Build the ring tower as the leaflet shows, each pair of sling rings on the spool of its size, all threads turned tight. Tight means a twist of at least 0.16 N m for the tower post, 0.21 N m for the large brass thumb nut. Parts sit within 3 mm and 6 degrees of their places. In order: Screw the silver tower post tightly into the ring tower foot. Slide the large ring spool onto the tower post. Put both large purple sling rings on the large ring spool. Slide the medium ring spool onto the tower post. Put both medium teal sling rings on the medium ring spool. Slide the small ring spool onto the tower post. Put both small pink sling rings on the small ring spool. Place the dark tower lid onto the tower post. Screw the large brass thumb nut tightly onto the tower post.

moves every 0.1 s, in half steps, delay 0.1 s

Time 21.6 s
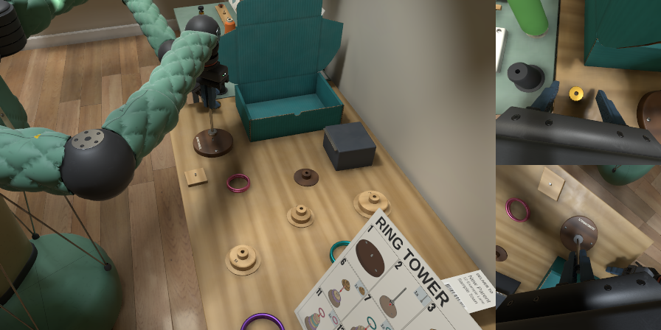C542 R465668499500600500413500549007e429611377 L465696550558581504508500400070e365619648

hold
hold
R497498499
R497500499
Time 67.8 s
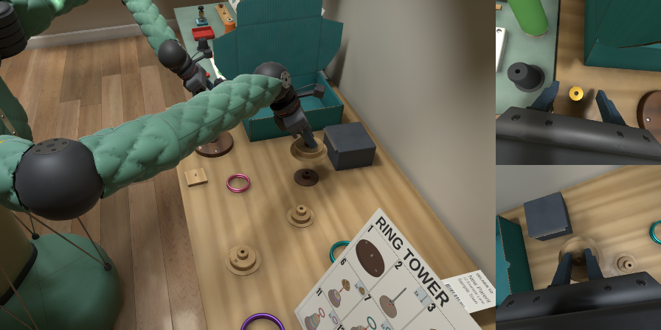C542 R530668460550586508515500401025e424600358 L465696550558581504508500400070e364620649

R399464561e500472513
R400468559e502478518
R401468561e504480522
R397470562e505480526
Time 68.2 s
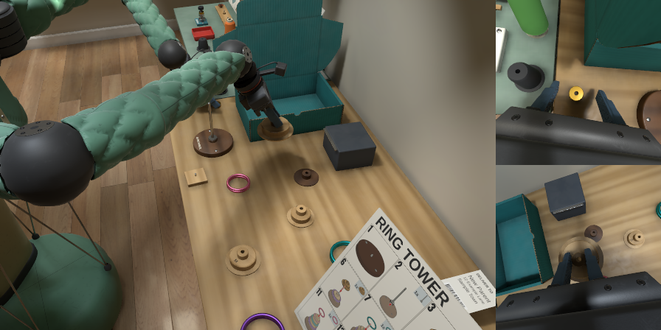C542 R509661473550587508515500401025e422592358 L465696550558581504508500400070e364620649

R401468561e504474530
R400466559
R400464559
R404462558
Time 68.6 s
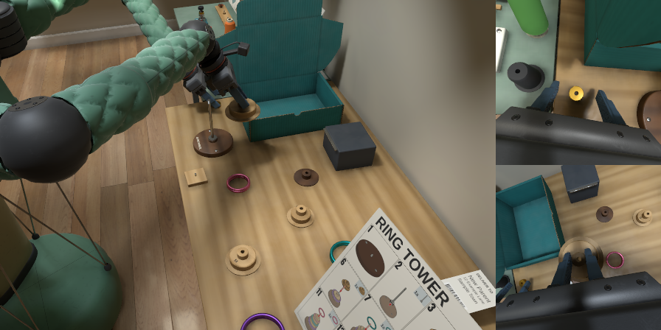C542 R487654486549587508515500401025e422585362 L465696550558581504508500400070e364620649

R414468552e506478540
R426478543e505482538
R438494535e508496535
R459512521e509510526
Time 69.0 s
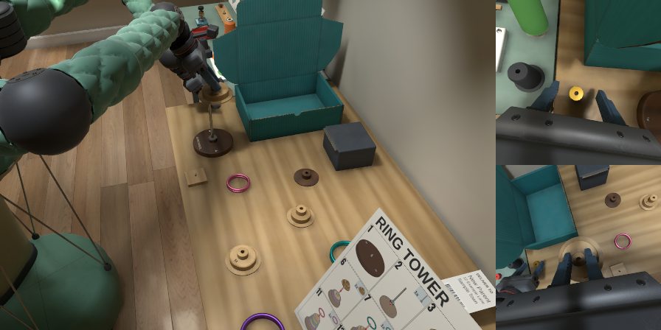C542 R470649497549587508515500401025e422579369 L465696550558581504508500400070e365620648

R476522511
R489516504
hold
hold
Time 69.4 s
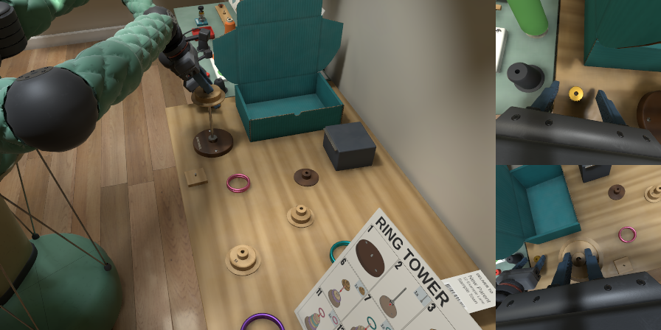C542 R466653499549587508515500401025e423580372 L465696550558581504508500400070e365620648

hold
R497498499
R499502498
R499504498
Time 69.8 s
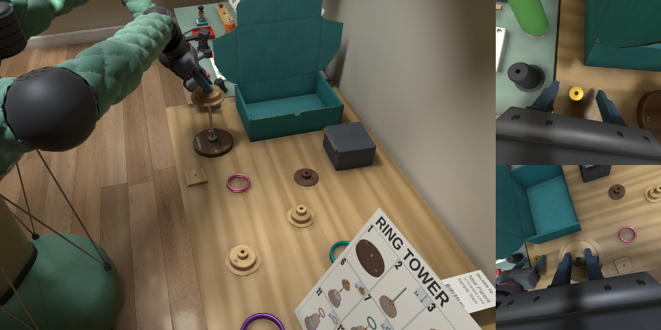C542 R466653499549587508515500401025e423580372 L465696550558581504508500400070e365620648

R499502498
R497502499
R497504499
R497504499
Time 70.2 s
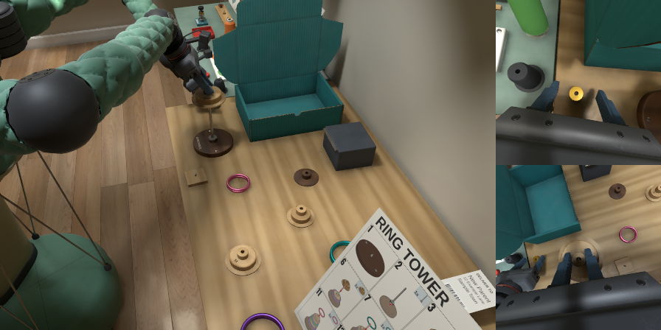C542 R466654499549587508515500401025e423581372 L465696550558581504508500400070e365620648

R497504499
R497504497
R497504497
R497502499
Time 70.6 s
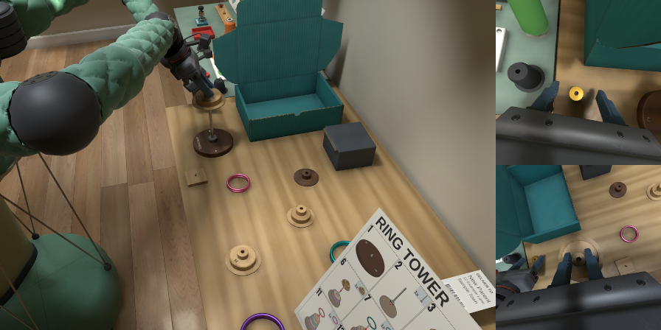C542 R466656499549587508515500401025e424582372 L465696550558581504508500400070e365620648

R497500499
hold
hold
hold
R497518499
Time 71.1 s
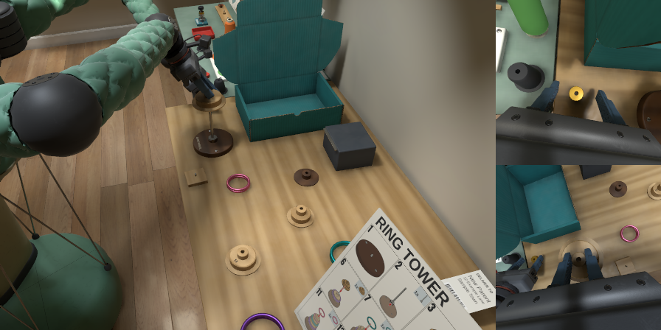C542 R466657499549587508515500401025e424582372 L465696550558581504508500400070e365620648

R497542499
R497560499
R497564499e513542512
R497568499e512540517
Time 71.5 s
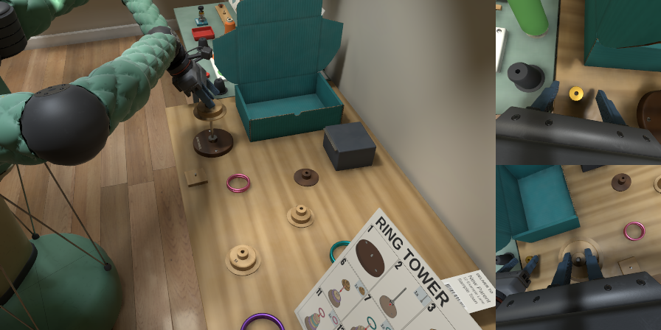C542 R466667499549587508515500401025e425587373 L465696550558581504508500400070e365620648

R497568499
R497566497
R497562497
R497548499
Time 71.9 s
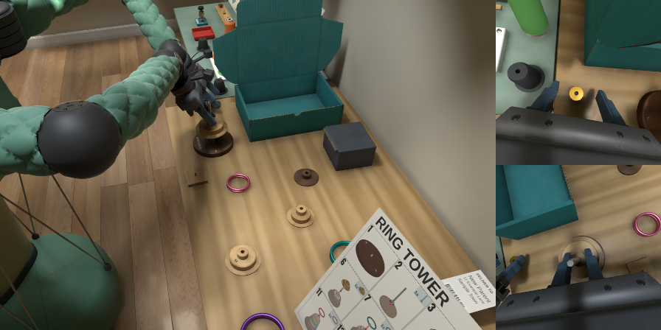C542 R466682499549587508515500401025e427596374 L465696550558581504508500400070e365619648

R497534499500500500525e507528513
R499514498e503510509
Re503508508
hold
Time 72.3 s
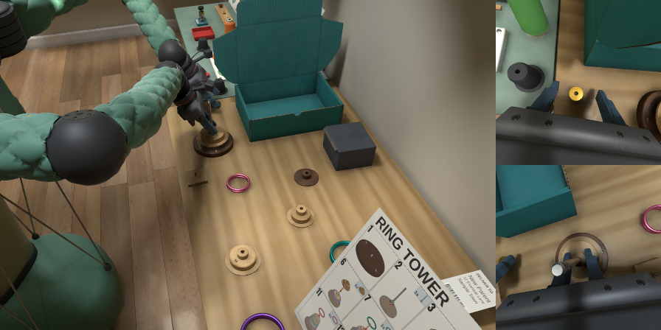C542 R466689499549587508515500401025e428600376 L465696550558581504508500400070e365619648

hold
hold
hold
hold
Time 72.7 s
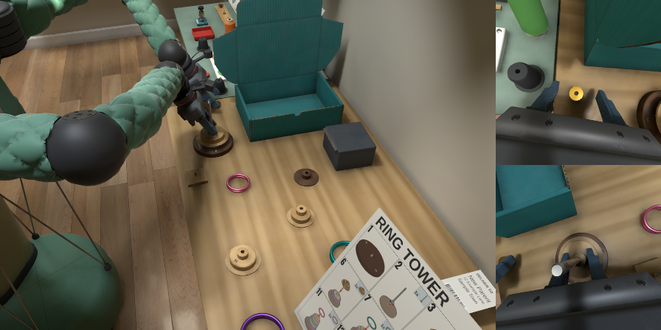C542 R466689499549587508515500401042e428600376 L465696550558581504508500400070e365619648

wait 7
R497498499
hold
hold
hold
R489474498
R478450493
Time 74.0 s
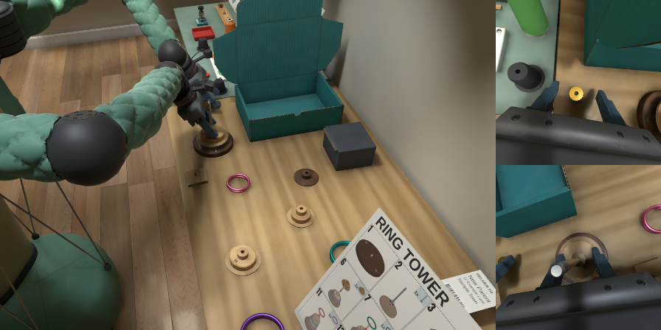C542 R466689499549587508515500401050e428601376 L465696550558581504508500400070e365619648

R465442479
R459450462e487470469
R475466435e481476447
R496484410e476492426
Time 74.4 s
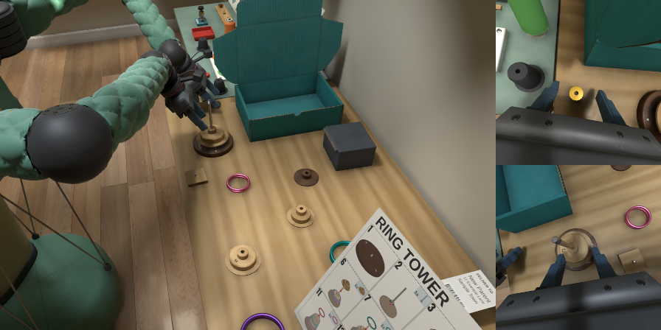C542 R459678493549587508516500401050e426594370 L465696550558581504508500400070e365619648

R516502390e470508404
R528514382e465514402
R536516379e461516401
R535512384e458512413
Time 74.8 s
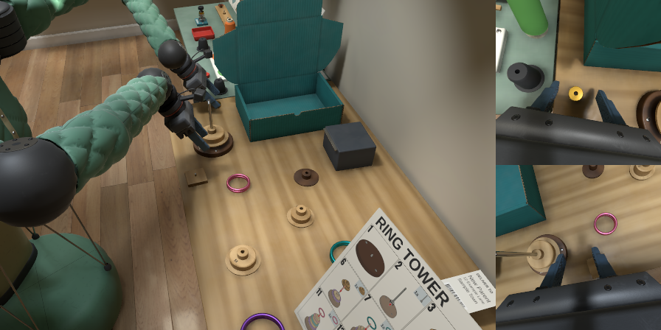C542 R463679470549587508516500401050e419592349 L465696550558581504508500400070e365619648

R535508377e451508409
R531504379e448508414
R531502379e447510417
R532502376500502500540e444510420
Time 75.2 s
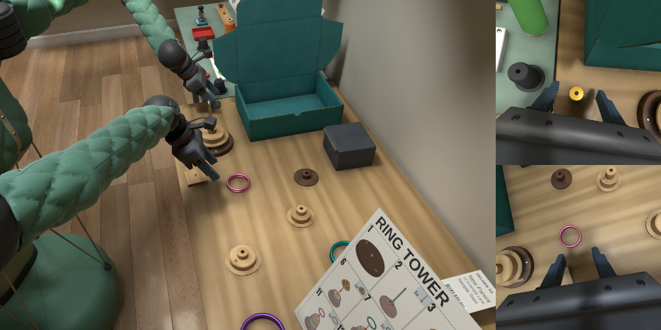C542 R472681444549587508516500401050e407594328 L465696550558581504508500400070e364620649

R531504379500502500540e445512428
R531504379499500498540e444514433
R531506379499500498540e447516440
R532512380500500500530e449516446
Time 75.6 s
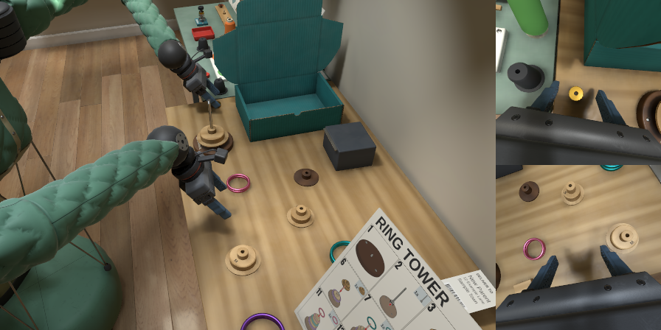C542 R479683417549587508515500401089e394595310 L465696550558581504508500400070e364620649

R532514380e451518452
R535512377e453514457
R534508375e454512461
R533504378e458512466
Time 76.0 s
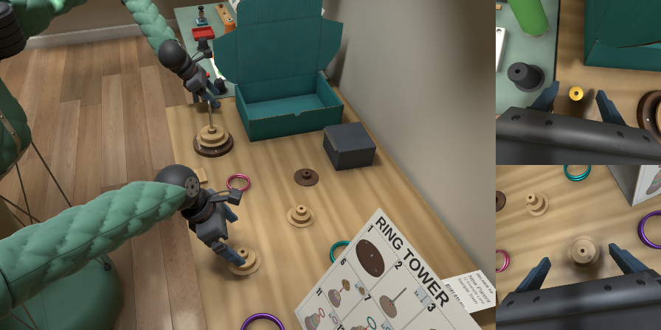C542 R487686391549587508515500401110e381598298 L465696550558581504508500400070e364620649

R532500380e461514469
R534496375e468514475
R532496382e471514478
R528502393e483514487
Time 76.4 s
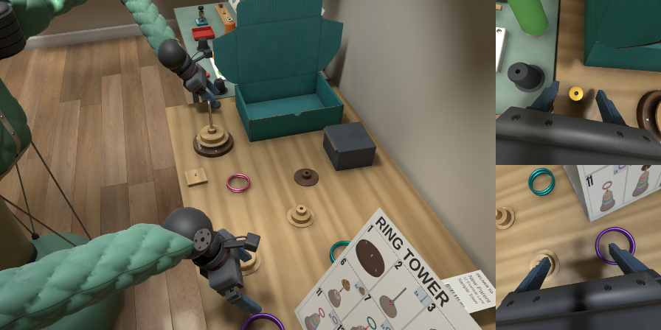C542 R494686365549587508515500401110e370599290 L465696550558581504508500400070e364620649

R524516411
R517530435
R507538461
R503532480
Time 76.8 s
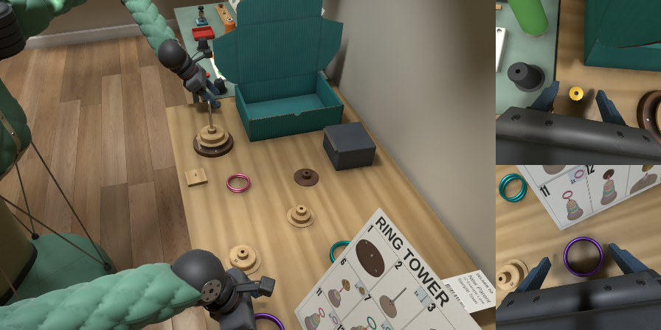C542 R499692347549587508515500401110e366603287 L465696550558581504508500400070e364620649

R498518494
R497504499
hold
hold
R499510504
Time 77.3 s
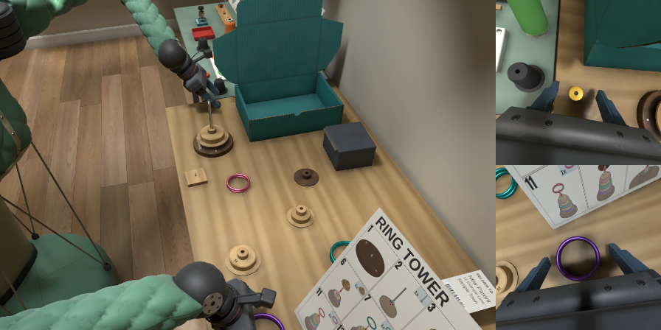C542 R500695346549587508515500401110e366605286 L465696550558581504508500400070e364620649

R501522508500502500492
R500526506e527510516
R499522503
R498512501
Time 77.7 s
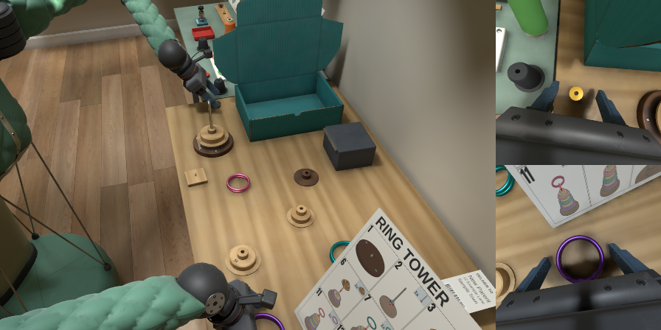C542 R500699347549587507514500401106e368606287 L465696550558581504508500400070e364620649

hold
hold
R497498499500500500460
R497498499500500500460
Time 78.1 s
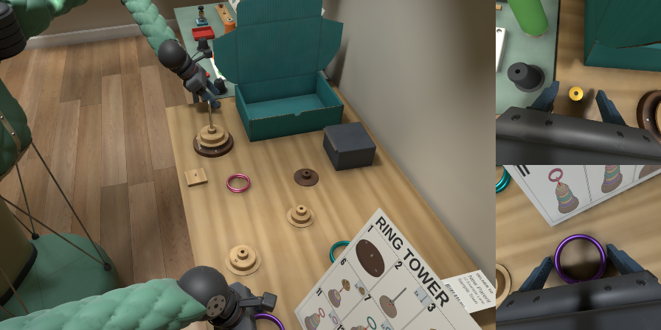C542 R500701348549587507514500401102e369607288 L465696550558581504508500400070e364620649

R497498499500500500490
R497498499500500500490
R497498499500500500490
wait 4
R498472501
R496444508
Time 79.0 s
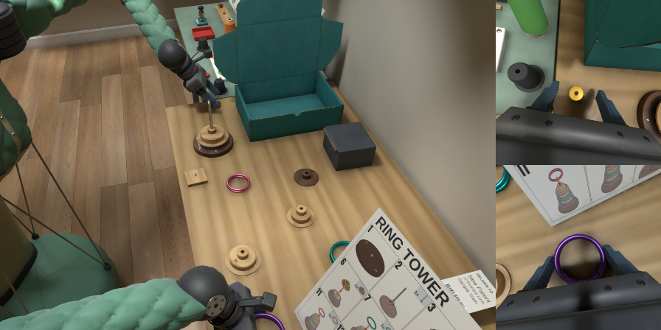C542 R500701348549587507514500401091e369607288 L465696550558581504508500400070e364620649

R490428531
R485430559e518470515
R480446588e529472522
R476462611500498500500e543478531
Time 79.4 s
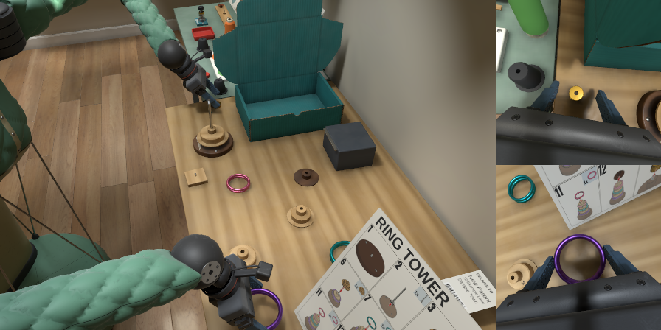C542 R498687357549587507514500401091e368601288 L465696550558581504508500400070e364620649

R471476621e549486536
R471478621e552490539
R470476619e557486546
R471472621e558480549
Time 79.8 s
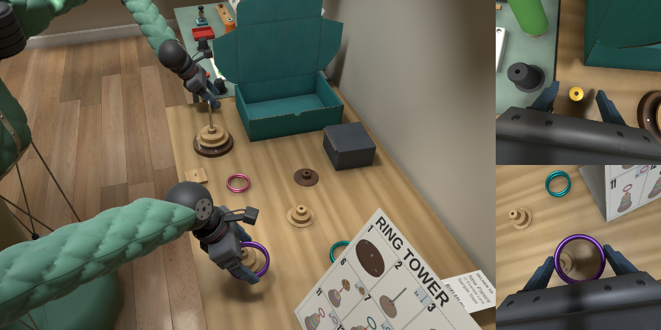C542 R492682382549587507515500401091e376597294 L465696550558581504508500400070e364620649

R470466619e559482553
R471464616e558482556
R472464618e560480561
R473464616e560478566
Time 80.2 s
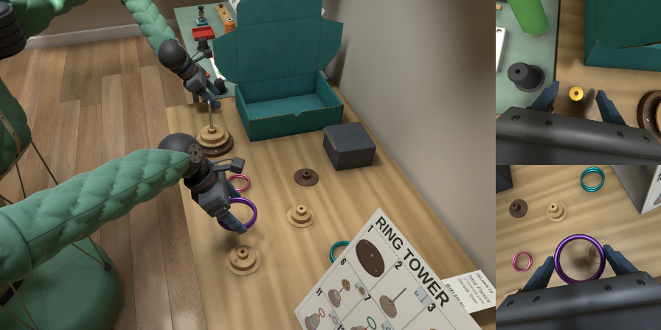C542 R486675408549587507515499401091e387591304 L465696550558581504508500400070e364619649

R470464619e562480573
R470468619e561482576
R471474621e564488583
R471476621e561488589
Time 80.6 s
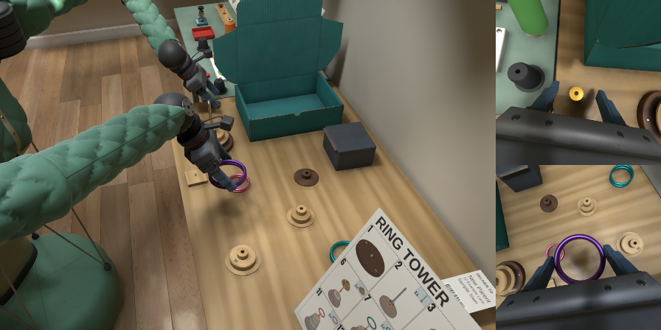C542 R481669435549587507515500401091e399586319 L465696550558581504508500400070e364620649

R472476618e558488592
R471472616e552486594
R471466616e549484597
R471462616e544482601
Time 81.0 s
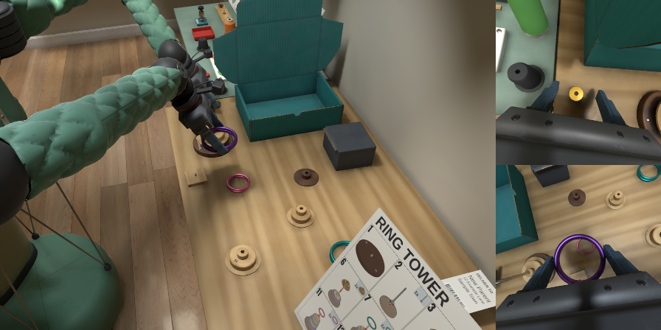C542 R475664461549587507515499401091e411582338 L465696550558581504508500400070e364619649

R471454616e539478605
R472456612502498499500e534484601
R475466602e530492596
R478482588
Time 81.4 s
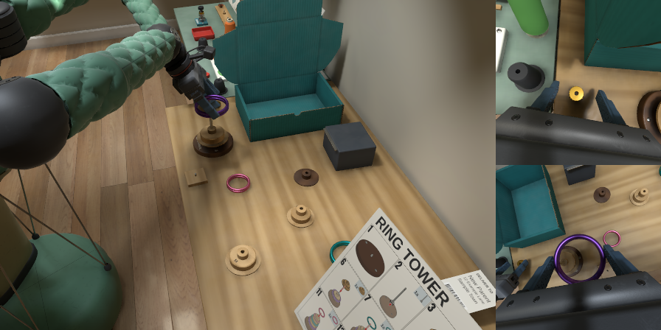C542 R469655486549587508515500401091e418576359 L465696550558581504508500400070e364620649

R483508565
R489530542
R492546520
R496552506
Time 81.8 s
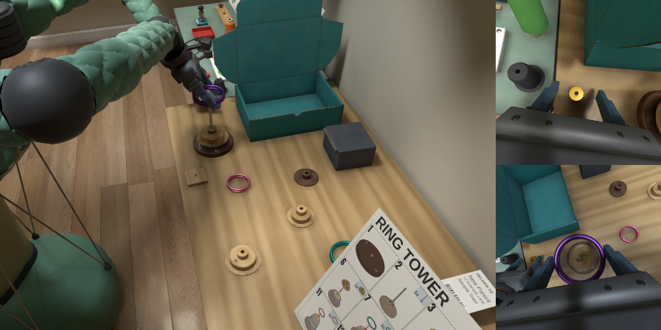C542 R466659499549587508516500401091e422577373 L465696550558581504508500400070e365620648

R496560499e515538518
R496570499
R497574499
R499570498
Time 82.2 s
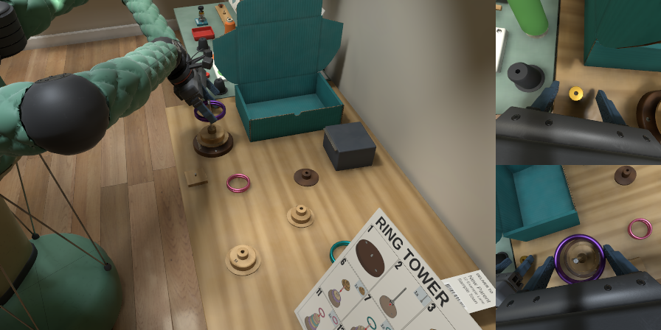C542 R466674500549587508516500401091e425584375 L465696550558581504508500400070e365619648

R497558497e511540519
R497544497
R497520499
hold
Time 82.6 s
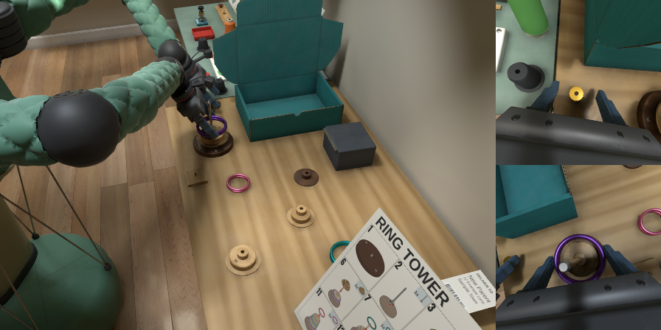C542 R466686499549587508516500401091e427592377 L465696550558581504508500400070e365620648

hold
hold
R497512499498500501500
R497526499
R497530499500502500500
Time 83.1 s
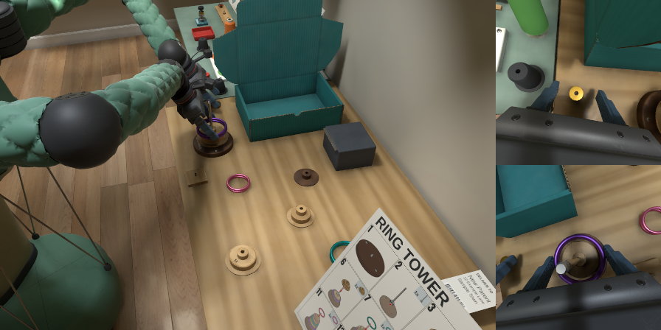C542 R466689499549587507516500401091e428593378 L465696550558581504508500400070e365620648

R497524497500502500516
R497512497
R497500499
hold
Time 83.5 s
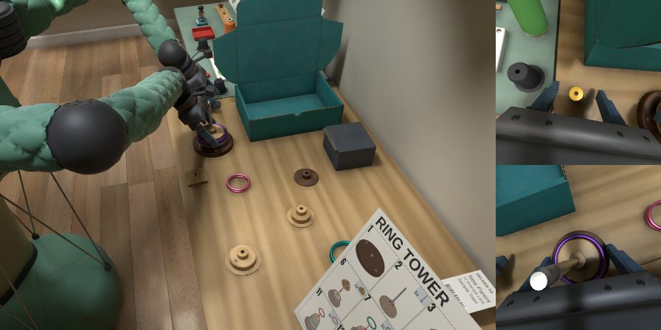C542 R466693499549587507515499401107e428597379 L465696550558581504508500400070e365620648

hold
hold
R489474498
R478452493502500499500e495476491
R464442483e491466480
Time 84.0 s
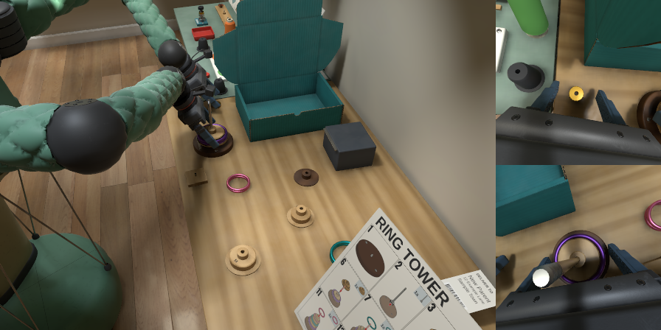C542 R465692499549587507515499401107e428596378 L465696550558581504508500400070e365620648

R457446469e488468472
R471460442e484478448
R491478420e480490431
R514496402e475500418
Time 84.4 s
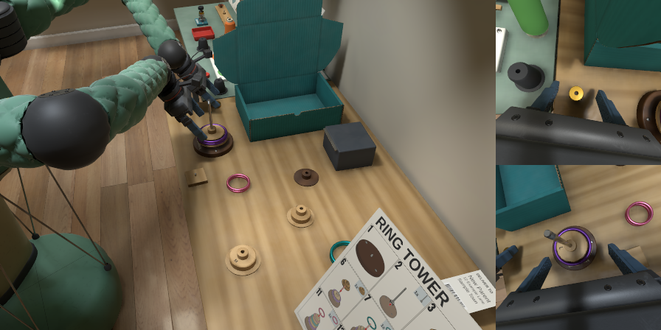C542 R458681492549587508515500401107e425588370 L465696550558581504508500400070e365620648

R531506389e470506411
R537508383e466510404
R538504380e461508408
R535498384e457508409
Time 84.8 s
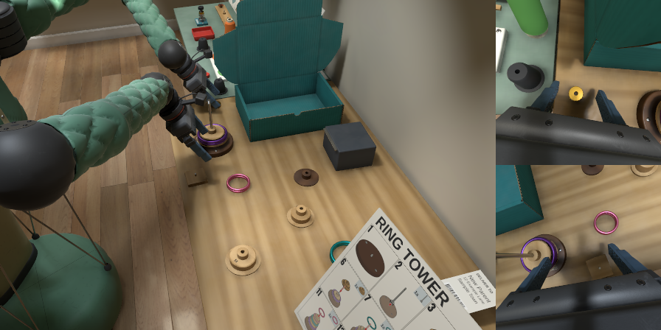C542 R464682469549587508515500401107e418588349 L465696550558581504508500400070e365619648

R533496384500500500463e455508414
R535498384e452506419
R536502381e452512426
R536504385e452512430
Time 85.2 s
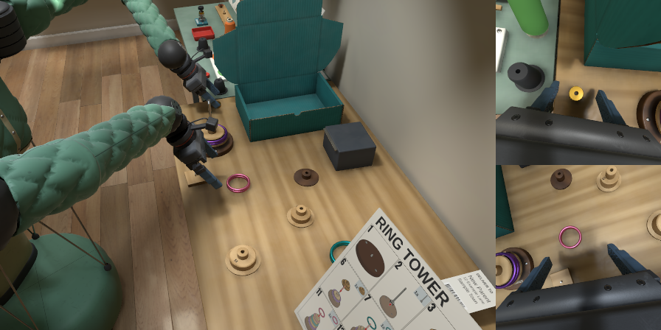C542 R472682444549587508515500401095e406588328 L465696550558581504508500400070e364619649

R539504382e451512435
R538500380e451510439
R536492385499500498500e453508447
R534490388e456506454
